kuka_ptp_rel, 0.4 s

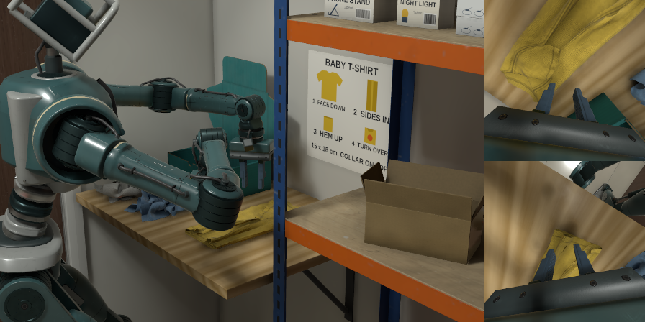R joints 66 40 -76 123 -107 91 22, 364 -100 69, 4 12 -99, -84 54 3, 36. L joints 80 20 -82 79 80 -90 -70, 524 70 85, 2 -2 -100, -79 62 -3, 36. Torso joints 359. Base. Camera -91 -1658 754, 30 90 -31, 95 -32 -1

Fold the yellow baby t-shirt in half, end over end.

R: PTP_REL {A1 -0.57, A2 6.39, A3 1.06, A4 2.02, A5 2.47, A6 -4.57, A7 -19.41}
L: PTP_REL {A1 -2.23, A2 4.71, A3 2.52, A4 9.18, A5 2.55, A6 -0.65, A7 17.33}
